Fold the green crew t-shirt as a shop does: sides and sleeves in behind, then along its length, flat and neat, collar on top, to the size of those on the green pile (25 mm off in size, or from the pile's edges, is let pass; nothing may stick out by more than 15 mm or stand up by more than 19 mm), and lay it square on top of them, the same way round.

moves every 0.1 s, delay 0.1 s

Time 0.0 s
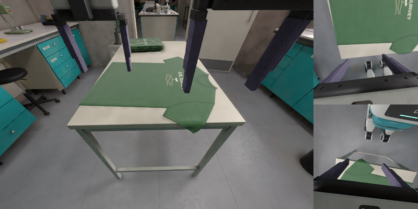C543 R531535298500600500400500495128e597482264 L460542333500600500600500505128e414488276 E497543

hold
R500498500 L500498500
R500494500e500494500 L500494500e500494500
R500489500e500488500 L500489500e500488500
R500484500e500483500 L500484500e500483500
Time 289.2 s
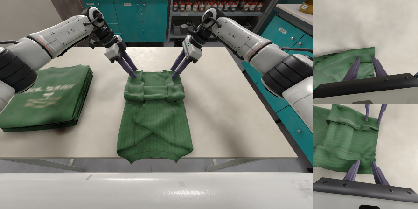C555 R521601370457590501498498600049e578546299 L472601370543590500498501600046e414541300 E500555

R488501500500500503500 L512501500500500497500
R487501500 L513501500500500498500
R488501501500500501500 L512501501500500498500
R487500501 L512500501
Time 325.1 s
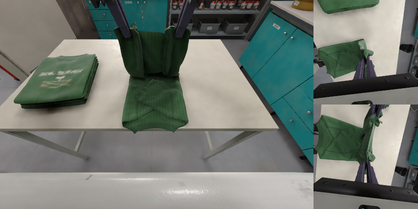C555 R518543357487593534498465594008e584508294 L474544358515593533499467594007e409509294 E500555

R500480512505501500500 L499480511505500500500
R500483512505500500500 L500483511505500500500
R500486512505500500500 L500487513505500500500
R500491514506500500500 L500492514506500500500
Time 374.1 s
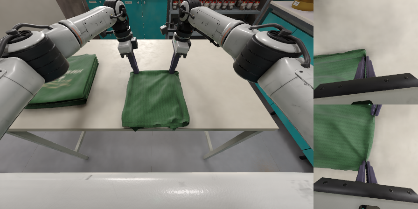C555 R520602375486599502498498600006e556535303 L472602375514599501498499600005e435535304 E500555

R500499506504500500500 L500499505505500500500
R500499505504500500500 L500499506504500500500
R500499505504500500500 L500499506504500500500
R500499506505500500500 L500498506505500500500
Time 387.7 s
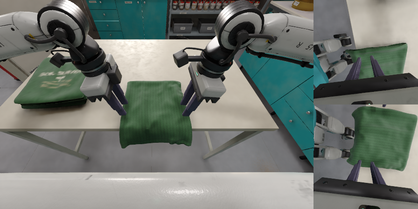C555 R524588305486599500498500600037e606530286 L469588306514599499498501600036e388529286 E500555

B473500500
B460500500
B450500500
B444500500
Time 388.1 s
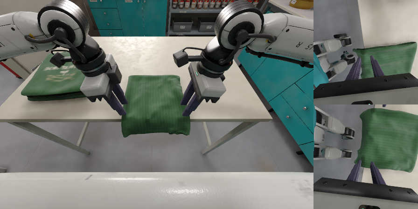C555 R524588305486599500498500600037e606530286 L469588306514599499498501600036e388529286 E500555

B441500501
B442500501
B447500500
B455500500
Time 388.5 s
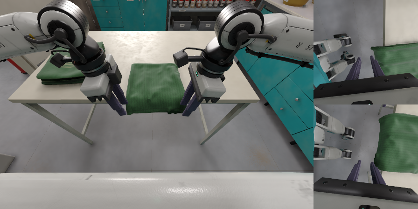C555 R524588305486599500498500600037e606531287 L469588307514599500498501600036e388529286 E500555

B466500500
B479500500
hold
hold
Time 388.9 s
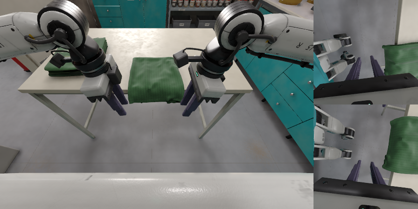C555 R524588305486599500499499600037e606531287 L469588307514599500498500600036e388529286 E500555

hold
hold
hold
hold
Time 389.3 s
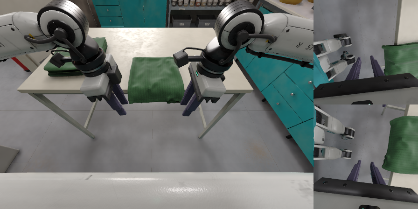C555 R524588305486599500499500600037e606530287 L469588307514599499498501600036e388529286 E500555

hold
R501500500500501501500 L499500500500499499500
R503500500499502503500 L497500500499498497500
R505500500498502505500 L496500500498498495500
R506500500498503506503 L495500500498497494503
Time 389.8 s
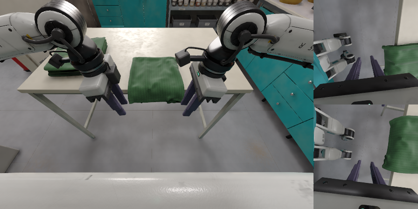C555 R525588305483599499500501600037e609532284 L468588307517598499496502600036e385531284 E500555

R507500500497504507500 L493500501498496493500
R509500500496505508505 L491500501497495492505
R510500502496507510500 L490500501496494490500
R511500502496507512500 L490500501496493488500
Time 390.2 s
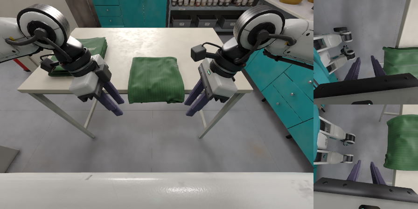C555 R529588305471596496507506600042e617535276 L465588307529596496490507599041e377534275 E500555

R512500501496507513500 L490501501495493487500
R512500502495508513505 L490501502495493487505
R511501502495508513500 L490500503495493487500
R510501503495508513500 L490500503496493487500
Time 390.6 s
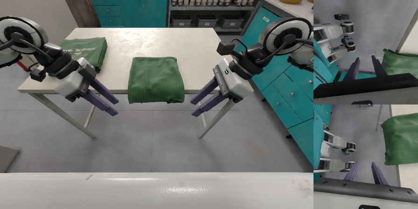C555 R534588306452588495517515597047e626539263 L460588308548588493482517597046e369537264 E500555

R509500503495508513500 L490501503496492487500
R509500503495507513504 L491501503495492487504
R509501504495507513500 L492501504495493487500
R508501504495508514500 L493501504496493487500
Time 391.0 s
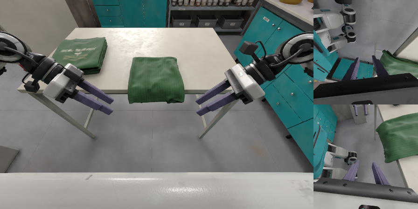C555 R538588307437577495523525594051e630540254 L456588309563577494476527593050e366539255 E500555

R508502504495508513500 L492502504496492487500
R508503505495508513505 L492504505495492487505
R507505506495508513500 L492506506495493487500
R508507507495508513500 L493507507495493487500
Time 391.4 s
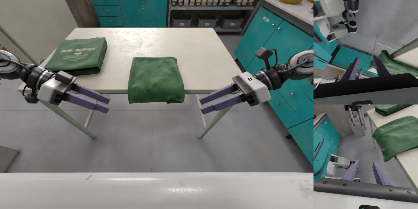C555 R542589309420560499528539588056e633542245 L452590311579561498472541587055e363540247 E500555

R507508507495508513500 L493507508495492487500
R507508507496508513504 L494508508496492487504
R506509508496508513500 L494509508496493487500
R505509508495508513500 L495509508495493487500
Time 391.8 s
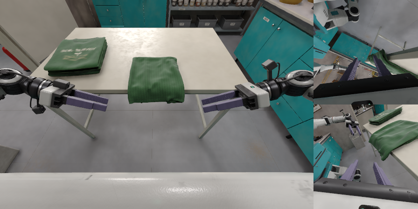C555 R545592312411545505529549582060e634543242 L450592314589546503471551581059e363542245 E500555

R503509509495508513500 L497509509495492487500
R503509509495508513505 L497509509496492487505
R502509508495508513500 L498508508496492487500
R500508508495508513500 L500508508496493487500
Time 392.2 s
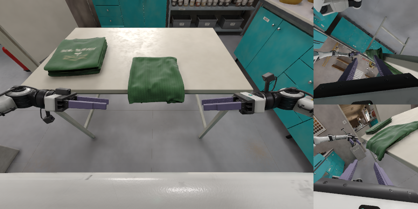C555 R547597316404524515527563573065e633549242 L448597319596525512474564573064e364548246 E500555

R500508509495508513500 L501508509495493487500
R500508509496508513504 L501508509495492487504e505514507
R500508509496508513500e494516506 L501508509496492487500
R499508509495508513500e493517507 L501508509496492487500
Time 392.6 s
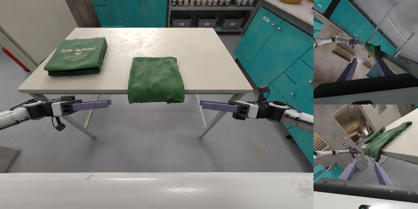C555 R547600320403508524522571566069e631554243 L448600322597509521480573566068e365553248 E500555

R498508510495508513500 L502508509495492487500
R498509510495508513505 L502508509495492487505
R498509510495508513500 L503509509496493487500
R498508510495507512500 L503509510496493488500
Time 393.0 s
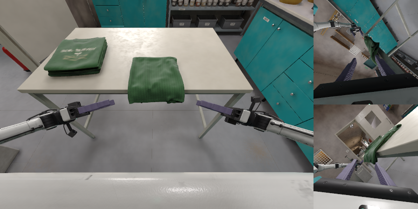C555 R546604325408488537513581558074e626565246 L449604327594489534489581557073e370564250 E500555

R498507509496507511500 L503507509496494489500
R497507507497506509500 L503506507496494491500
R497506506497505507500 L503506506497495493500
R498504506498504506503 L503505505498496494503
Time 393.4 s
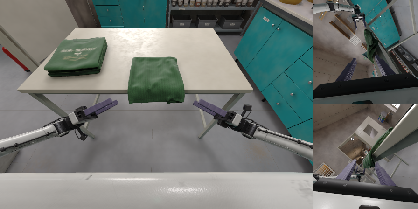C555 R545607328414478546506585553074e623571246 L450607330588478542497585552073e373570251 E500555

R498503504498503505500 L503503504499497495500
R498502503499502504500 L502502503499498497500
hold
hold
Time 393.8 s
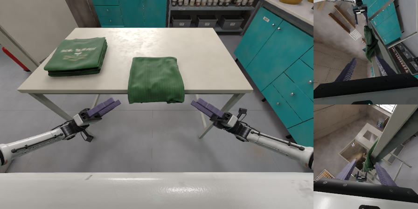C555 R544609330418472550501586550077e620575246 L451609332584472546501586550076e376574251 E500555

hold
hold
hold
R500501501501500500500 L500501501502500499500
R500502502503499499500 L500502502504501499500
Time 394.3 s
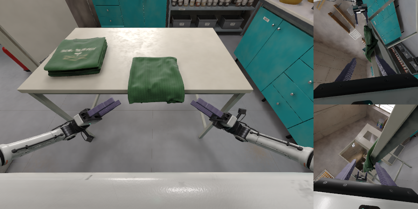C555 R544609330418471550501586551077e620576247 L451609332584471546501586551076e376575252 E500555

R499503503507499499500 L501503503507501500500
R499504504510499499500 L501503504510501500500
R499503505511499499500 L502503504511501500500
R498503504510499499500 L502503504510501501500
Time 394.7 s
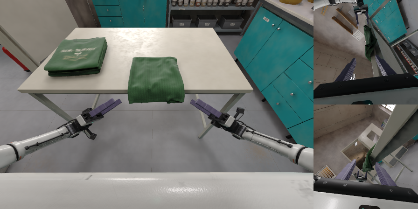C555 R544610332417467544502578562077e615580250 L452611333585465540502578562076e382580256 E500555

R498503504509499499500 L503503505509501501500
R498503505509499499500 L504503505509501501500
R497503505509499499500 L504502504509501501500
R496502504507499499500 L504502503508500501500
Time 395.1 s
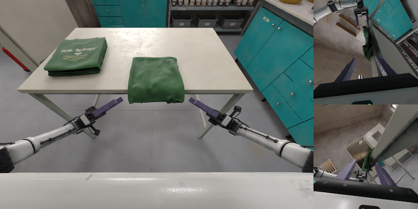C555 R543612334416462538502569573077e609585256 L453612335586461534502569573076e389584261 E500555

R496502503506500499500 L504502503506500501500
R496501502506500499500 L505501503505501501500
R494501502505499499500 L507501503505501501500
R492500503504499499500 L509500502505501500500
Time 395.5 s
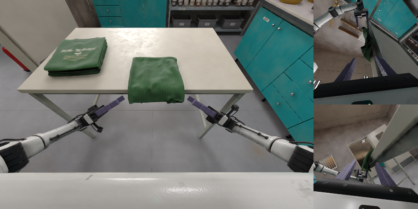C555 R541612335415460533502562578077e604587259 L456612337587460529502562579076e394586264 E500555

R490500503504500500500 L509499502504500500500
R490499502503500500500 L509499502503500501500
R491499501502500499500 L508499501
R494499501 L506499500501500500500
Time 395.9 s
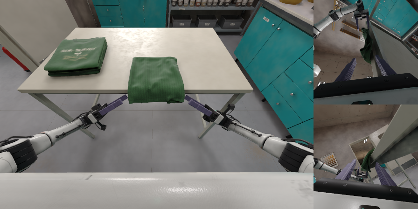C555 R537612336414459531502558581077e601588261 L459612337587459527502558581076e397587266 E500555

L503500500
hold
hold
R498500500501499500500 L502500500
R496499500 L504500500500500501500
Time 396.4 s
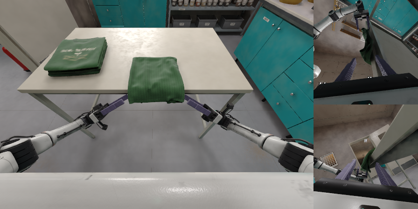C555 R536612336414460531502558582077e601588261 L460612337587458527502557582076e397587266 E500555

R492499500 L507500500
R489500499e499499503 L510500500e500498503
R487500499 L513500500
R487500501 L513499500
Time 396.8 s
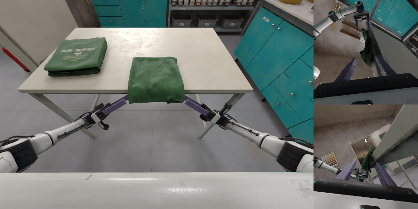C555 R532612336414459530502557582077e600588262 L464612337587459527502557582076e397587267 E500555

R487500501 L513499500
R487499500 L513500500
R488500500 L512500500
R489500500 L511500500
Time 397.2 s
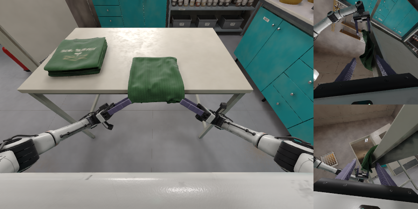C555 R527612336414459530502557582077e599588262 L469612337587459527502557582076e398587266 E500555

R491500500 L509500500
R494500500500500500489 L506500500500500500489
R497501500 L503501501
R499502501500500500478 L501502501500500500478
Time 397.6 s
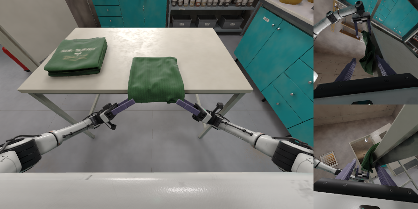C555 R523612336414459530502557582077e598589263 L473612337587459527502557582076e399588267 E500555

R500502502 L499502502
R500501502500500500472 L499501502500500500487
R501501502 L500501502
R501501503500500500489 L500501502500500500490
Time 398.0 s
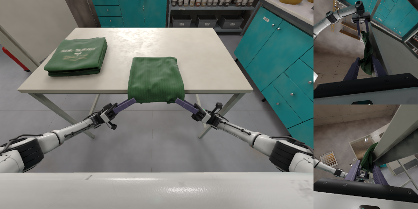C555 R523612337414459530502557582045e597590263 L473612338587459527502557582044e400588268 E500555

R500502503 L500502502
R499502502500500500490 L500502502500500500490
R500501502 L500501503
R500501502500500500490 L500501503500500500490
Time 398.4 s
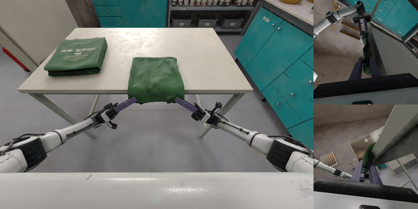C555 R523613338414459530502557582024e595590264 L473613339587459527502557582024e402589268 E500555

R500502502 L500502502500500500490
R500502502500500500493 L500502502500500500493
R500501502500500500493 L501501502500500500493
R500501502 L500501502
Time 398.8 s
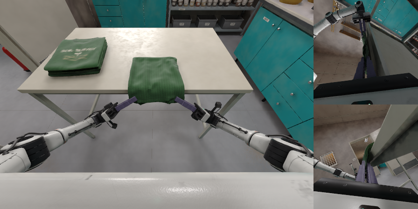C555 R523614339414459530501557582007e594590265 L473614340587459526502557582007e404589269 E500555

hold
hold
hold
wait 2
R500502500 L500502499
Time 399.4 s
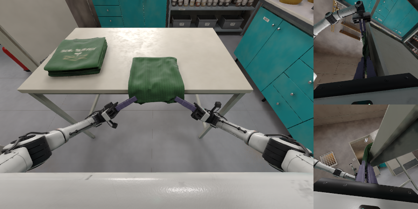C555 R523614339414459530502557582007e593590266 L473614340587459527502557582007e404589270 E500555

R500503499 L501503498
R500504496 L501504496
R500504494 L500504494
R500504494 L500504494
